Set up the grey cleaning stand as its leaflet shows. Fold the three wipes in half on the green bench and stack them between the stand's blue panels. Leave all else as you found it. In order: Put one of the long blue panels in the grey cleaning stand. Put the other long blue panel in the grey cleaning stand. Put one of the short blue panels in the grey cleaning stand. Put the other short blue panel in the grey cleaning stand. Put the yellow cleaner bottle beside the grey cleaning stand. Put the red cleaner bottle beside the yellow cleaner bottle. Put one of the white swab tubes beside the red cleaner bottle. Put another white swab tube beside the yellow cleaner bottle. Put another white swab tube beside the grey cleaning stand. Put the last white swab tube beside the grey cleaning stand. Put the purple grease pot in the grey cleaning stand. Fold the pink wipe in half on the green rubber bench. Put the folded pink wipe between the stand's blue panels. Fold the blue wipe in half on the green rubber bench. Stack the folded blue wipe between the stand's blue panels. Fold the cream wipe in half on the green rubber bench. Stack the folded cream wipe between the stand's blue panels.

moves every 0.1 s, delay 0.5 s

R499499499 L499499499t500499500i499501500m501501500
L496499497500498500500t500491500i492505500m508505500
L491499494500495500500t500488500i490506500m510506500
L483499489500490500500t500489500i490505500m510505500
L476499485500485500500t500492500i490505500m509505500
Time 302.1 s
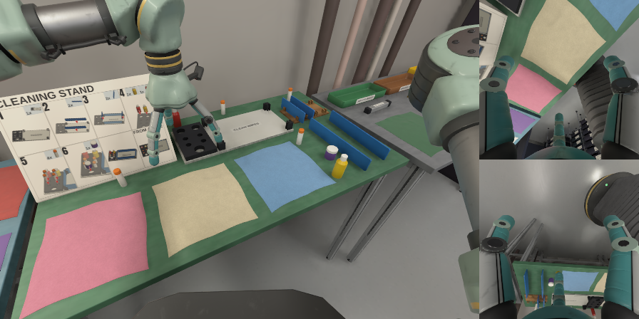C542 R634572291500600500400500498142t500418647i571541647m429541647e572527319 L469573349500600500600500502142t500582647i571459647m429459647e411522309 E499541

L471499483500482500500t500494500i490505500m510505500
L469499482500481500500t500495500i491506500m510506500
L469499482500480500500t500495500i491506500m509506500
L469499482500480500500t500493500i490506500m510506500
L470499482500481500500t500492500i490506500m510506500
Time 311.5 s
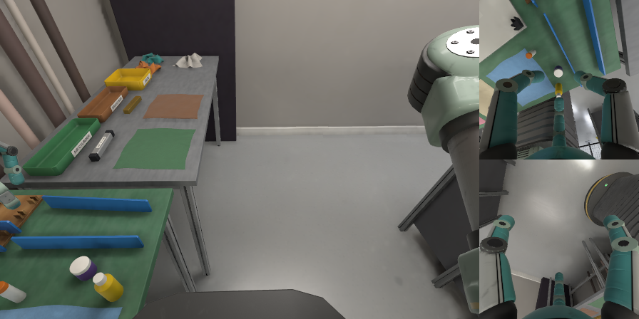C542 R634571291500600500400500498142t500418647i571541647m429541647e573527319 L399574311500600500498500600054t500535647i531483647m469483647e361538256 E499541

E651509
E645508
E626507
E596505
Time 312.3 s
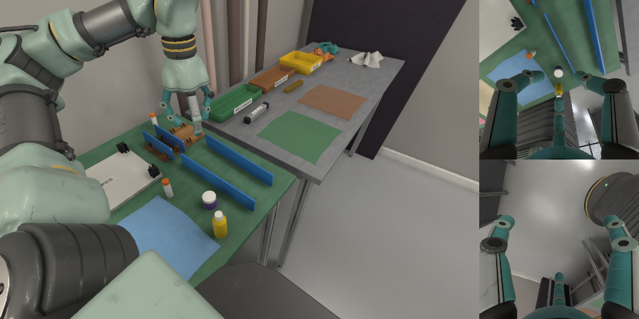C545 R637570173500600500431500573142t500418647i571541647m429541647e616526237 L493573360500600500573500568054t500535647i531483647m469483647e427537352 E546544

hold
hold
hold
L501507498t500495500i496502500m504502500
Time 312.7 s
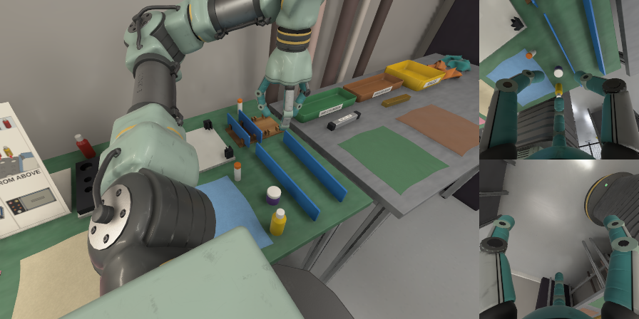C545 R617570139500600500453500588142t500418647i571541647m429541647e614526207 L527573357500600500588500547054t500535647i531483647m469483647e462537367 E562545

L503518497i495503500m505503500
L506533496t500495500
L508543496t500494498i492504497m508504497
L509549496500501500500t500499500i499500500m501500500
L510550495
L510550495i502499501m498499501
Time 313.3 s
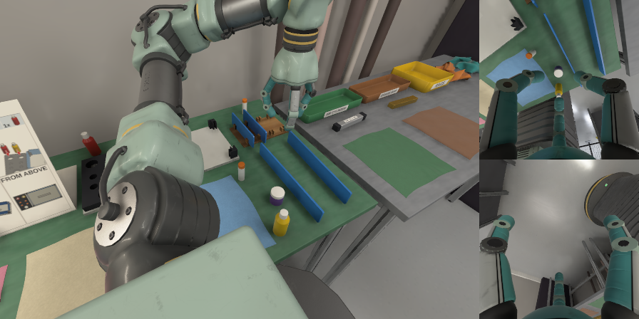C545 R617570139500600500453500588142t500418647i571541647m429541647e614526206 L529574357500600500589500546050t500533647i529483647m471483647e463538368 E562545

L509549495
L507541496
L505531496
L503517497
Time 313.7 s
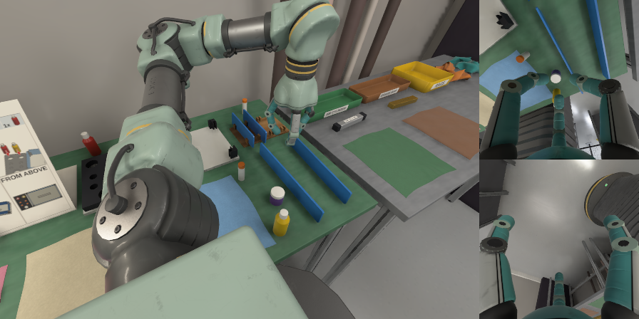C545 R617570139500600500453500588142t500418647i571541647m429541647e614526206 L532590356500600500589500546039t500528646i524486646m476486646e464544369 E562545

hold
L500500499
hold
hold
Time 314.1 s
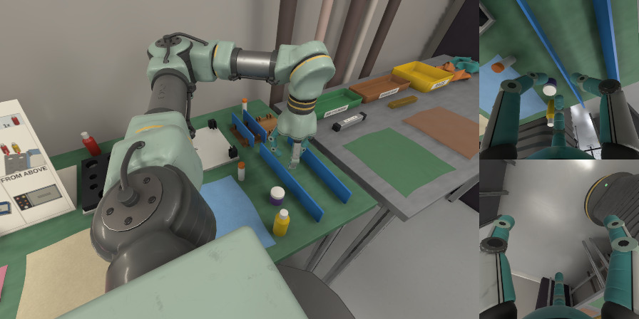C545 R617570139500600500453500588142t500418647i571541647m429541647e614526206 L535607355500600500589501546042t500529647i525486646m475486646e466549369 E562545

hold
hold
L499497499
hold
hold
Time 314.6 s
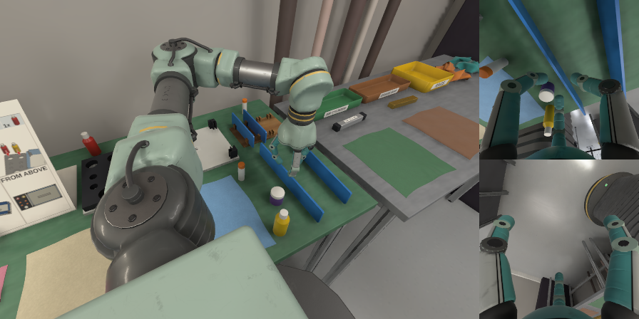C545 R617570139500600500453500588142t500418647i571541647m429541647e614526206 L536610354500600500589500546042t500529647i525486646m475486646e467550370 E562545

L499498499
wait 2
L499503499
L499507499
L499514499
L499519499
L498522500
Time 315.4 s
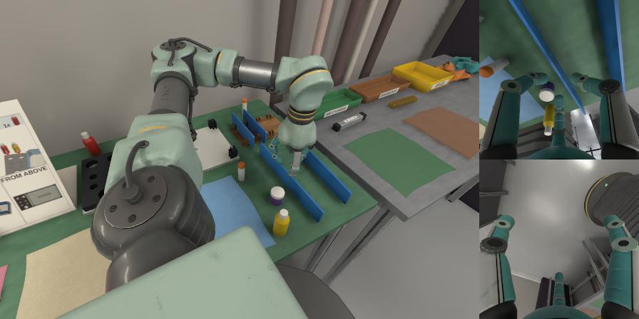C545 R617570139500600500453500588142t500418647i571541647m429541647e614526206 L536610354500600500589500546042t500529647i525486646m475486646e467550370 E562545

L498522500
L498518500
L499513499
L499507499
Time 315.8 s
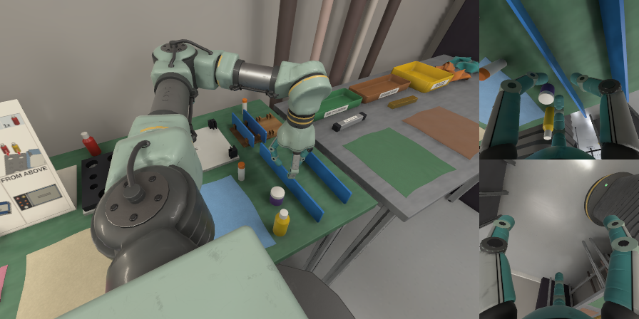C545 R617570139500600500453500588142t500418647i571541647m429541647e614526206 L536615354500600500589500546042t500529647i525486646m475486646e467551370 E562545

hold
hold
hold
Lt500496500i497502500m503502500
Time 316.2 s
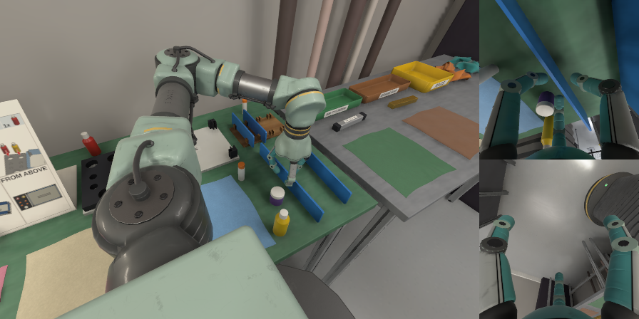C545 R617570139500600500453500588142t500418647i571541647m429541647e614526206 L535622354500600500589500546042t500529647i525486646m475486646e467554370 E562545

Lt500495500i496502500m504502500
Lt500495500i496502500m504502500
Lt500495500i496502500m504502500
Lt500495500i496502500m504502500
Lt500495500i496502500m504502500
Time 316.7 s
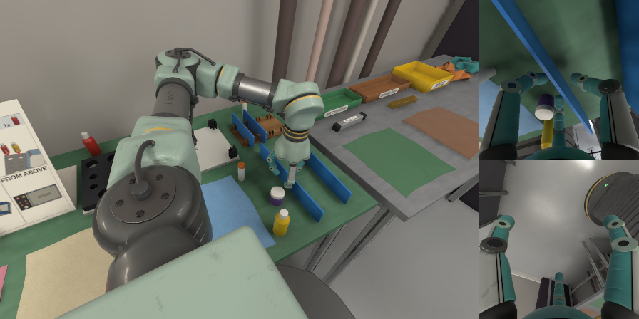C545 R617570139500600500453500588142t500418647i571541647m429541647e614526206 L535623354500600500589500546039t500527647i524486646m476486646e467554370 E562545

Lt500495500i496503500m504503500
Lt500495500i496503500m504503500
Lt500495500i496503500m504503500
Lt500495500i496502500m504502500
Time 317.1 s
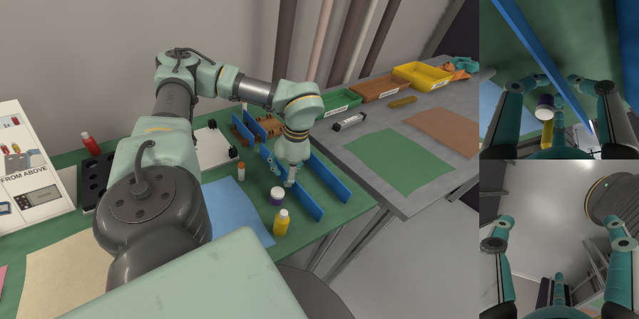C545 R617570139500600500453500588142t500418647i571541647m429541647e614526206 L535623354500600500589500546029t500522647i520488646m480488646e467554370 E562545

Lt500495500i496502500m504502500
Lt500495500i496502500m504502500
Li496503500m505503500
Lt500500499i500501500m505503500
